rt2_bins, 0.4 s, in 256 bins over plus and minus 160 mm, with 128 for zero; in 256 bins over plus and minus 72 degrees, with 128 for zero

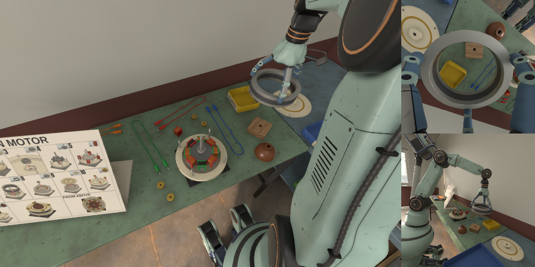R 378 -267 234, 0 2 -100, 1 100 2, 142, tips 0 -91 141, 75 43 143, -77 43 142. Base. Head -25 55. Camera 46 179 623, 52 -24 -82, -42 -91 0

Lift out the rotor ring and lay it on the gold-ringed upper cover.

0 140 61 108 128 128 128 0 128 128 128 128 128 128 128 128 128 128 128 128 128 128
